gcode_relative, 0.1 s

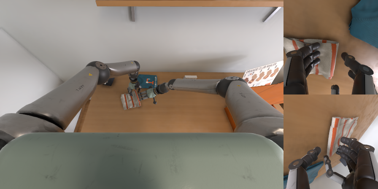R 522 -8 875, 6 68 -73, -44 67 60, 49, tips 0 -34 145, 23 33 147, 0 33 146, -23 32 146. L 583 63 855, -11 0 -99, 31 -95 -3, 53, tips 0 36 145, 23 -35 147, 0 -35 147, -23 -35 147. Base. Head 0 60. Camera 123 -1 1621, 49 0 -87, 0 -100 0

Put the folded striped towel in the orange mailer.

T1 G91 G1 X0.0 Y0.4 Z0.1 A0.0 B0.0 C0.0 S49.1
T2 G91 G1 X-0.8 Y0.2 Z-4.6 A0.0 B0.0 C0.0 S47.9
T2 M100 (thumb) 0.0 -3.4 -0.9
T2 M100 (index) 0.0 1.7 -0.5
T2 M100 (middle) 0.0 1.7 -0.5
T2 M100 (ring) 0.0 1.8 -0.5
